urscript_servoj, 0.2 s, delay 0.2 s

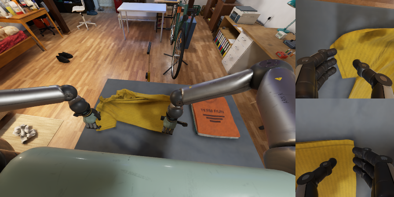R joints 89 24 -122 118 -61 -15 11, 370 -104 66, -1 0 -100, -98 17 1, 34, tips 0 -27 145, 23 25 146, 0 25 146, -23 25 146. L joints 88 74 -121 120 -61 -16 -48, 358 375 70, 0 0 -100, 100 -1 0, 34, tips 0 26 145, 23 -25 147, 0 -25 147, -23 -25 147. Torso joints 801. Base. Head 5 55. Camera 126 8 736, 57 5 -82, 9 -100 0
servoj([1.5559, 0.4127, -2.1321, 2.0639, -1.0637, -0.2656, 0.1884]) # right
rq_move(187) # right
set_thumb([0.000, -0.027, 0.145]) # right
set_index([0.023, 0.025, 0.146]) # right
set_middle([0.000, 0.025, 0.146]) # right
set_ring([-0.023, 0.025, 0.146]) # right
servoj([1.5441, 1.2877, -2.1080, 2.0967, -1.0712, -0.2763, -0.8406]) # left
rq_move(187) # left
set_thumb([0.000, 0.026, 0.145]) # left
set_index([0.023, -0.025, 0.147]) # left
set_middle([0.000, -0.025, 0.147]) # left
set_ring([-0.023, -0.025, 0.147]) # left
set_torso([0.801])
set_base([0.000, 0.000, 0.0000])
set_head([0.0878, 0.9582])

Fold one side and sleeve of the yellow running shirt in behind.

servoj([1.4725, 0.3926, -2.1644, 1.9755, -1.0084, -0.3182, 0.1208]) # right
rq_move(185) # right
servoj([1.4397, 1.2280, -2.1293, 2.0295, -0.9549, -0.3224, -0.8702]) # left
rq_move(186) # left
set_thumb([0.000, 0.027, 0.145]) # left
set_index([0.023, -0.025, 0.146]) # left
